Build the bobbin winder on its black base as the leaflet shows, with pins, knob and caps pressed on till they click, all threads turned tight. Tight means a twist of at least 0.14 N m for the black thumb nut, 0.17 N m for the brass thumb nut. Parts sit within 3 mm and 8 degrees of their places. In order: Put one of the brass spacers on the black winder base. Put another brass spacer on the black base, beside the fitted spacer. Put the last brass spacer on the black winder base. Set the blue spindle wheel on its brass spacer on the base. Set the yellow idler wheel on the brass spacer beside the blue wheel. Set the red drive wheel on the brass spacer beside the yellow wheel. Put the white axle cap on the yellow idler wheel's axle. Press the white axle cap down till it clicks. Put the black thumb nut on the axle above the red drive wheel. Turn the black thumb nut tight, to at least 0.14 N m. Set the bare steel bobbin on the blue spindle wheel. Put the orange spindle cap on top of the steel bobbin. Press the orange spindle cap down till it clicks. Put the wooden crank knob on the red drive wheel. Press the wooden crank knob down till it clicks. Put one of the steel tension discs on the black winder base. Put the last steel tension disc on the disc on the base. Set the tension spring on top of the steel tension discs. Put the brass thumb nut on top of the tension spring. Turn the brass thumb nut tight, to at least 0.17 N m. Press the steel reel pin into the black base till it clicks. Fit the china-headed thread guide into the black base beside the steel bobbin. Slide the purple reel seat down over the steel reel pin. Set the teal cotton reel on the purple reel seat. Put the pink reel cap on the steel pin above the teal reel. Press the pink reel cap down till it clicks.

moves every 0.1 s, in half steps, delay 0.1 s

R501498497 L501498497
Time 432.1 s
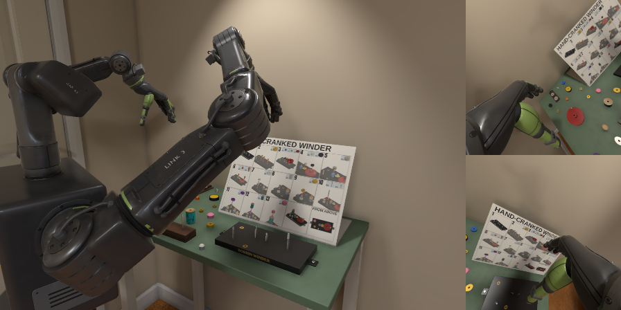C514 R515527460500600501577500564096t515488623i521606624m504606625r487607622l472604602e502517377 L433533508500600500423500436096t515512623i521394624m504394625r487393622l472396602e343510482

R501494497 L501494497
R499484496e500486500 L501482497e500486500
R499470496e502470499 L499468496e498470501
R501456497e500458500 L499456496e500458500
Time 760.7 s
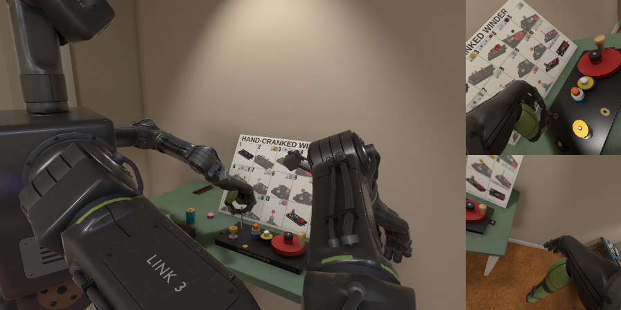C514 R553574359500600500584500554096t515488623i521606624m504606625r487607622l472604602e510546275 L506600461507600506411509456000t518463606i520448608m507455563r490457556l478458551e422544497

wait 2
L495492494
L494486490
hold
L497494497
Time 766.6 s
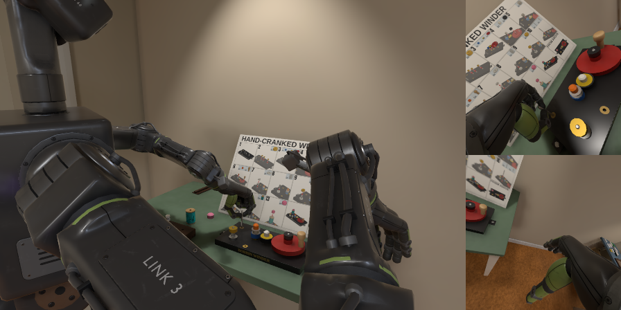C514 R553574359500600500584500554096t515488623i521606624m504606625r487607622l472604602e510546276 L506603461509599506411511456000t519463605i519447607m507455563r490457556l478458551e421547497

L496510501
L493504501t502481488i504518487
L496502501t500493496i501507496
Lt500501500i500499500
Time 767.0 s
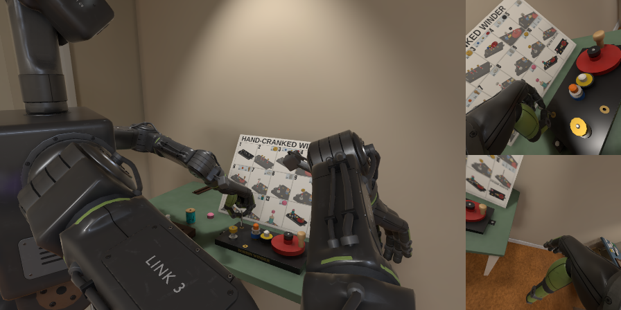C514 R553574359500600500584500554096t515488623i521606624m504606625r487607622l472604602e510546276 L506603461508600506411510456000t519463606i519447608m507455563r490457556l478458551e421547497

Lt500503500i500497500
Lt500506502i499495500
Lt500505501
Lt500501500i499495500m500501502r500501501l500501501
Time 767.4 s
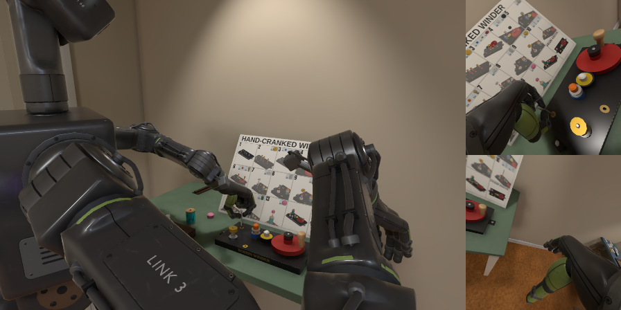C514 R553574359500600500584500554096t515488623i521606624m504606625r487607622l472604602e510546276 L506604461508600506411509456001t519466606i519445608m507455563r490457556l478458551e421547497

Lm500501505r500500503l500500503
Lt499498499m500500506r500501505l500501504
Lt499499500m500500506r500503505l501503504
Lm500501505r500502505l501502505
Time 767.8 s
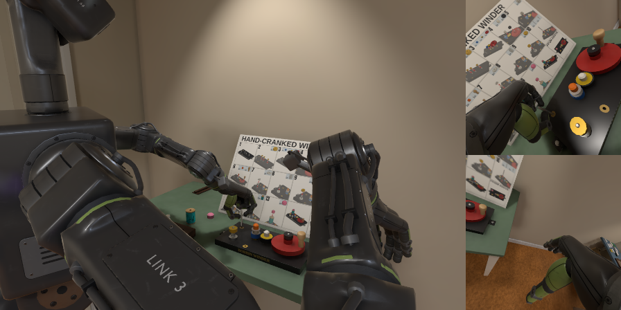C514 R553574359500600500584500554096t515488623i521606624m504606625r487607622l472604602e510546275 L506604461508600506411509456004t519467606i518440608m507456567r490457559l478459554e421547497

Lm500501504r500501504
Lm500501503r500500504
L497496500m500500502r500500502l500500502
L497484500m500500502
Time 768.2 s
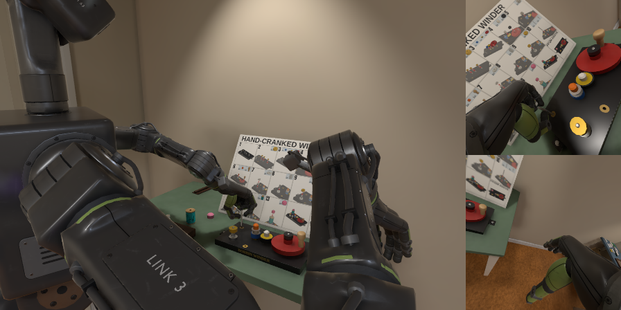C514 R553574359500600500584500554096t515488623i521606624m504606625r487607622l472604602e510546275 L506604461508600506411509456003t518466606i518440608m507457572r490459565l479461558e421547497

L496468501t499506500i499494500r500500501
L489454502500506500500t499507501i499493500
L476450503500516503500
L462464502500524503500t500503500
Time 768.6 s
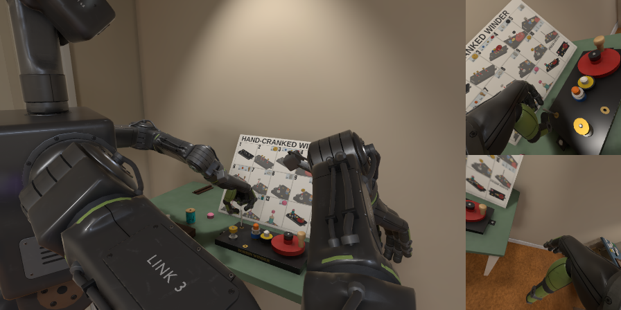C514 R553574359500600500584500554096t515488623i521606624m504606625r487607622l472604602e510546275 L505598461508600505410509458010t517470606i517435608m507457574r490460566l478461560e420544498

L450486501500532503500
L443498502500534503500e428482516
L443500502500536503500e426482513
L446498503499536501500e430482506
